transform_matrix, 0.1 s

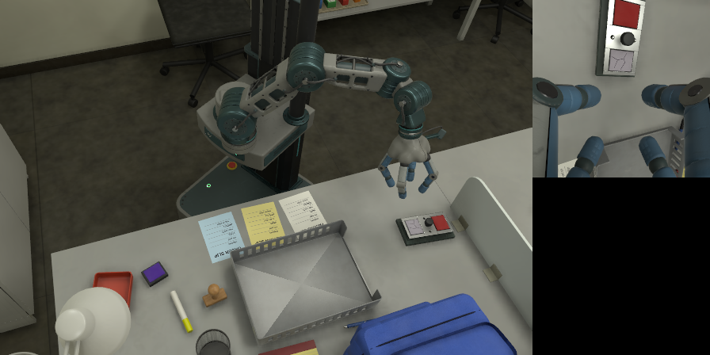R 19 607 182, 17 33 -93, 95 21 25, 64, tips 0 -41 157, 42 0 158, 0 42 158, -41 0 157. Base. Camera 873 777 1240, -47 -36 -81, -65 76 3
matrix: -0.273 0.946 0.173 0.019 0.922 0.206 0.328 0.607 0.275 0.249 -0.929 0.182; gripper: 0.064; thumb: 0.000 -0.041 0.157; index: 0.042 0.000 0.158; middle: 0.000 0.042 0.158; ring: -0.041 0.000 0.157
base: 0.000 0.000 0.000

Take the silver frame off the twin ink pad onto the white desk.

matrix: -0.293 0.940 0.178 -0.016 0.917 0.222 0.332 0.648 0.273 0.261 -0.926 0.171; thumb: 0.000 -0.042 0.157
